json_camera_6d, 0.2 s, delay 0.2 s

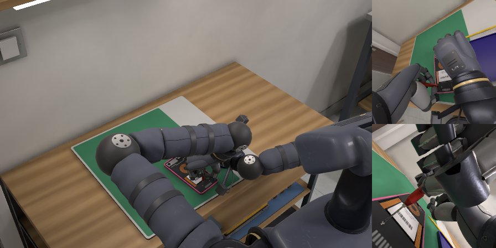R 3 75 1368, -53 9 85, -63 -70 -32, 0, tips 35 65 102, 21 42 64, 5 40 64, -10 38 59, -22 38 55. L 48 155 1256, 6 79 61, 91 20 -35, 0, tips 17 -37 106, 19 -57 107, 6 -45 63, -10 -43 57, -21 -41 52. Base. Camera 1796, 2 -75 -66
{"right": {"position": [0.003, 0.075, 1.368], "rotation": [-0.568, 0.704, -0.426, -0.633, -0.705, -0.320], "gripper": 0.000, "thumb": [0.035, 0.065, 0.102], "index": [0.021, 0.042, 0.064], "middle": [0.005, 0.040, 0.064], "ring": [-0.010, 0.038, 0.059], "little": [-0.022, 0.038, 0.055]}, "left": {"position": [0.048, 0.155, 1.256], "rotation": [0.403, -0.574, 0.712, 0.913, 0.201, -0.355], "gripper": 0.000, "thumb": [0.017, -0.037, 0.106], "index": [0.019, -0.057, 0.107], "middle": [0.006, -0.045, 0.063], "ring": [-0.010, -0.043, 0.057], "little": [-0.021, -0.041, 0.052]}, "base": [0.000, 0.000, 0.000]}

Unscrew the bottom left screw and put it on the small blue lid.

{"right": {"position": [0.003, 0.075, 1.368], "rotation": [-0.568, 0.704, -0.426, -0.633, -0.704, -0.320], "gripper": 0.000, "thumb": [0.034, 0.065, 0.102], "index": [0.021, 0.042, 0.065], "middle": [0.005, 0.040, 0.064], "ring": [-0.010, 0.038, 0.059], "little": [-0.022, 0.037, 0.055]}, "left": {"position": [0.050, 0.156, 1.256], "rotation": [0.169, -0.622, 0.765, 0.983, 0.051, -0.177], "gripper": 0.000, "thumb": [0.018, -0.041, 0.104], "index": [0.019, -0.053, 0.106], "middle": [0.006, -0.045, 0.064], "ring": [-0.010, -0.043, 0.056], "little": [-0.022, -0.041, 0.053]}, "base": [0.000, 0.000, 0.000]}
